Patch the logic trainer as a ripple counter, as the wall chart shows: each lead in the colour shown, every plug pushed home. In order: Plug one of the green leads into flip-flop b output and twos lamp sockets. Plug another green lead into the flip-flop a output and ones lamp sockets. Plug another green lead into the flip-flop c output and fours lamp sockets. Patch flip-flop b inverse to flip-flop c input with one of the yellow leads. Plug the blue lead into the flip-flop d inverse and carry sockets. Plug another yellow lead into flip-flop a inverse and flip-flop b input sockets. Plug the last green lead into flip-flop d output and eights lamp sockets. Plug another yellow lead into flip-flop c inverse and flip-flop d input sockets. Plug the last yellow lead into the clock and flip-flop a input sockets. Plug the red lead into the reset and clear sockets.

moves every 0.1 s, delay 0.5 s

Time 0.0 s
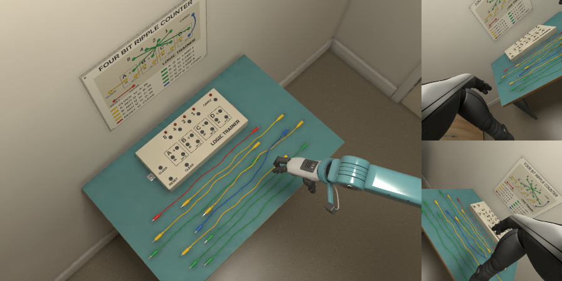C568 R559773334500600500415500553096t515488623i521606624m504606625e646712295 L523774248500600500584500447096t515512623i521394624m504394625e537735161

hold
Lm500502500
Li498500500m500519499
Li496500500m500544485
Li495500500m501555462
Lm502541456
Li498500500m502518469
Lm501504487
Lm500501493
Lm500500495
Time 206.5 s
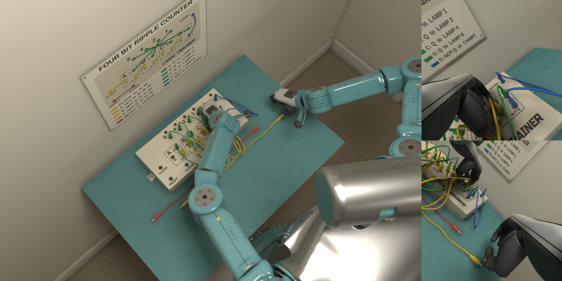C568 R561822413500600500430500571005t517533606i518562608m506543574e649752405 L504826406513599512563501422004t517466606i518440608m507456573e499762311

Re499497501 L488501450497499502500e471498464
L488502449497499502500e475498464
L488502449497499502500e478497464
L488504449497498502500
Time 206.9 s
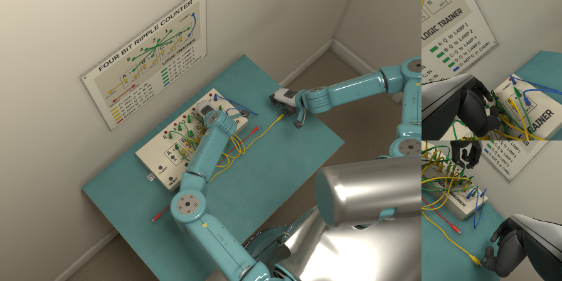C568 R561822413500600500430500571005t517533606i518562608m506543574e648752405 L498814395509599510564501423005t518467606i518439608m507456574e483755301

L488506449496498502500
L488509450496499502500
L488511451497499502500e488500461
L489513455498499502500e491499463
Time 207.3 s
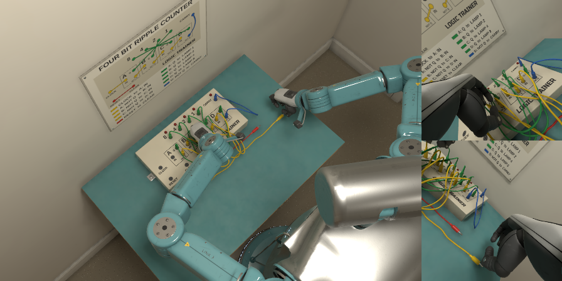C568 R561822413500600500430500571005t517533606i518562608m506543574e648752405 L493814373506600507565501424005t518467606i518439608m507456574e472754285

L491513460498499502500
L493511470498499501500
L495508480
L497504489
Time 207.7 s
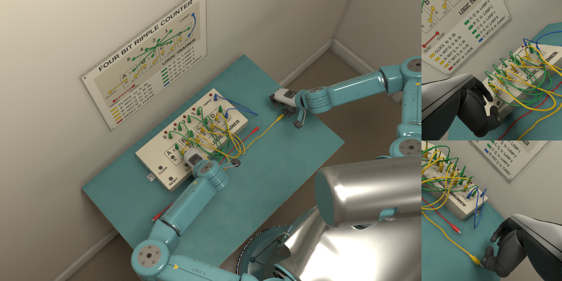C568 R561822413500600500430500571005t517533606i518562608m506543574e648752405 L489816354503600503567500426005t518467606i518439608m507456574e467754272

L499502496499500500500
hold
hold
hold
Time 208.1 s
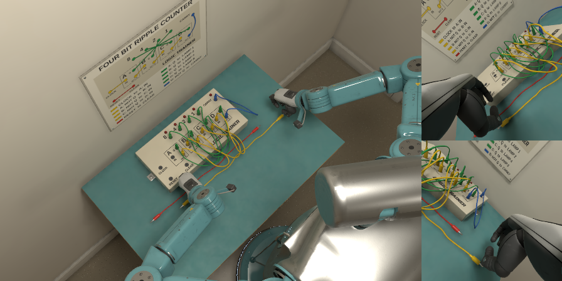C568 R561822413500600500430500571005t517533606i518562608m506543574e648752405 L485821337500600501568501427005t518467606i518439608m507456574e464754257

hold
hold
R501500499
hold
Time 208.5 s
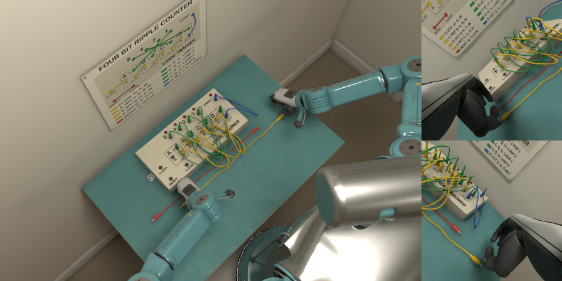C568 R561822413500600500430500571005t517533606i518562608m506543574e648752405 L484822334500600500568500427005t518467606i518439608m507456574e464754255

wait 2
R500514500500501500500 L498514501500499500500
R501528499 L497528503
R501536499500501500500 L496537504500499501500e506517507
R501538499501502501500 L496539503501499501500e507517507
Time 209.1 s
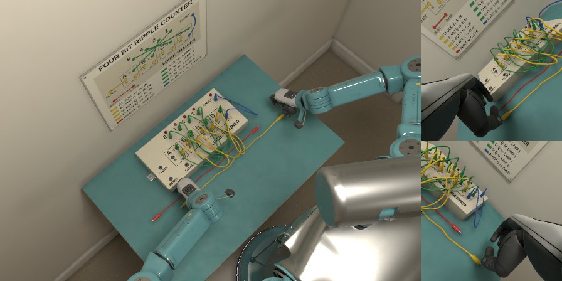C568 R561822412500600500430500571005t517533606i518562608m506543574e648752405 L484822334500600500568500427005t518467606i518439608m507456574e464754255

R501535499 L498535501
R501528499501500501500 L499528500501500501500
R500519500 L500520500501500501500
R500513500 L500513500
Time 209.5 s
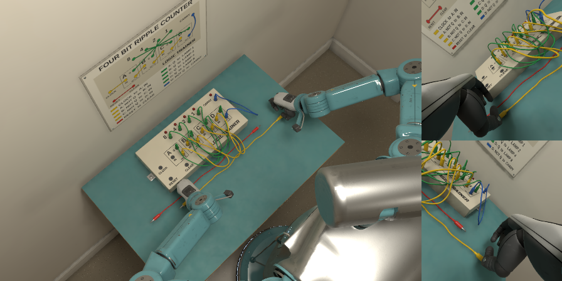C568 R562830412500600500430500572005t517533606i518562608m506543574e647754405 L483830335500600500569500427005t518467606i518439608m507456574e465757256

R500507500 L500506500
R500502500 L500502500
hold
Rt500502500i500498500 Lt500497500i500503500
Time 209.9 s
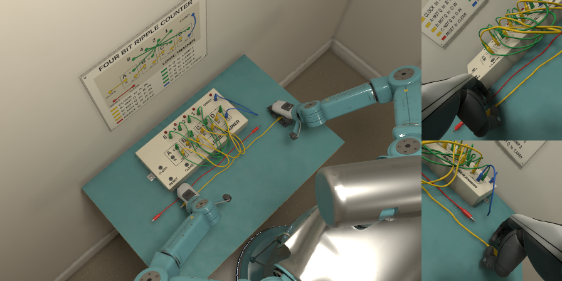C568 R562844412499600501431498573005t517533606i518562608m506543574e644761403 L482844335499600500569501428005t518467606i518439608m507456574e468764258

Rt500504500i500495500 Lt500495500i500505500
hold
Rt500503500i500496500 Li501505500
Ri500496500 Li501505500
Ri500496500 Lt500499500i501505500
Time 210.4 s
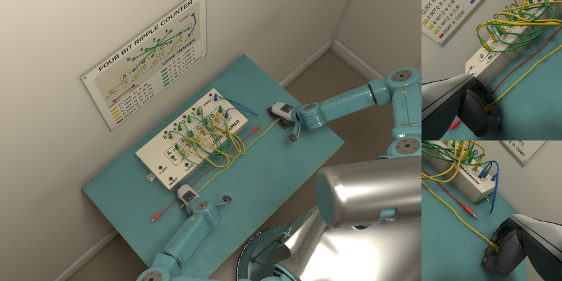C568 R562846412499600501431498573005t517533606i518561607m506543574e644763403 L482846335498600501569502428005t518467606i518439608m507456574e469767258

Rt500502500i500496500 Lt500502500i500501500
Rt500498500i500500501 Lt500498498i500504498m500500499
Rt500501499i500498499m500500499 Lt501495497i501506497m500500497
Rt501503498i501496498m500500497 Lt501493497i501507497
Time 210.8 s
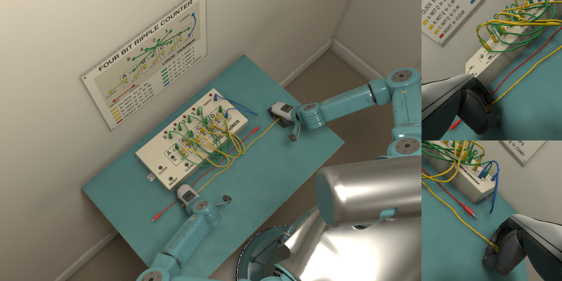C568 R562846412498600501431498573000t517536606i518557607m506543574e644763403 L482846335498600501569502428000t518463606i518443608m507456574e469767258

Rt501505497i501495497 Li501506497m500500497
Rt501506497i501494497m500500497 Li501506497m500500497
Ri501495498m500500497 Lm500500497
Rm500500497 Lm500500497
